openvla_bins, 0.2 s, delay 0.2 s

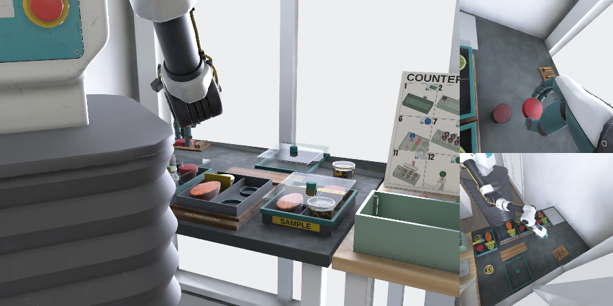R -125 -38 1398, 2 96 29, -34 -26 90, 40, tips 15 19 124, 24 74 125, 6 74 125, -10 41 58, -21 39 52. Base. Camera 439, -2 -96 -28

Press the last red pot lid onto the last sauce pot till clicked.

125 129 125 128 128 128 67 128 128 128 128 128 128 128 128 128 128 128 128 128 128 128 128 128 128
